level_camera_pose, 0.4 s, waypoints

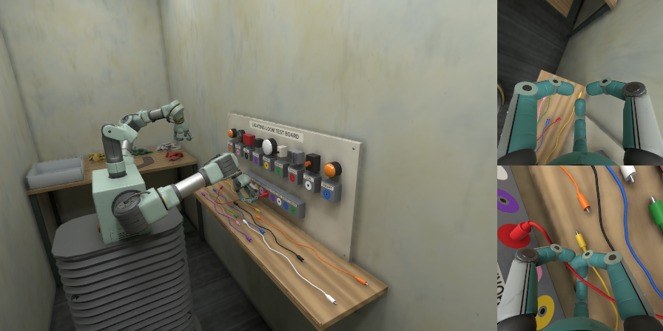R 2 598 1234, 50 81 -31, -69 59 42, 5, tips 0 -16 132, -3 -4 128, -6 7 132. L -393 354 1634, 1 81 58, 1 -58 81, 21, tips 0 19 133, 16 -9 133, -16 -9 133. Base. Camera 640, -1 31 95, 100 4 0
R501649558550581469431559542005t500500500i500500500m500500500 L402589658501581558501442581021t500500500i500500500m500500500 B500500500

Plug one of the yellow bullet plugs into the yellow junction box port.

R505657557551581471430559540000t500502499i502503503m500496499 L402589658501581558502442581021
